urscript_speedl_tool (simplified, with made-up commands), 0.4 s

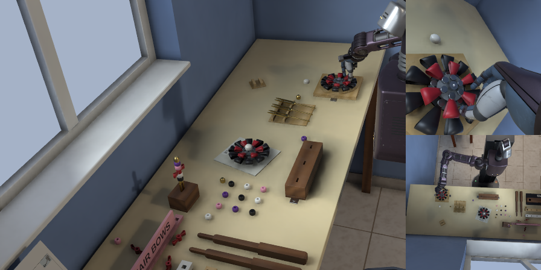R 433 976 1755, 0 100 0, -17 0 99, 22, tips 13 15 104, 13 64 106, 5 37 61, -8 34 55, -18 33 49. Base. Camera 1021, -7 55 83, 99 13 0

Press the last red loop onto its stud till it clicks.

speedl(in_tool([0.008, -0.009, -0.040, 0.08, 0.01, 0.00]), a=5)
rq_move(183)
set_thumb([0.000, 0.000, 0.000])
set_index([0.000, 0.000, 0.000])
set_middle([0.000, 0.000, 0.002])
set_ring([0.000, 0.000, 0.000])
set_little([0.001, 0.000, 0.003])
set_base([0.000, 0.000, 0.000])
